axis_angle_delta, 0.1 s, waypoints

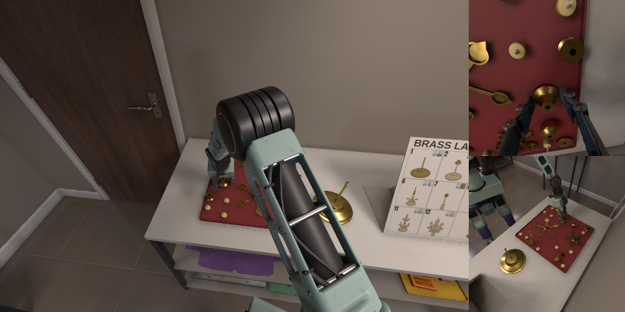R 492 422 30, 32 13 -94, -38 93 0, 53. Camera -4 166 727, 66 27 -70, 38 -93 0

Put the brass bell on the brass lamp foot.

position: 0.4 -2.2 4.0; rotation: 0.26 0.54 -0.80 0.4; gripper: 4.3
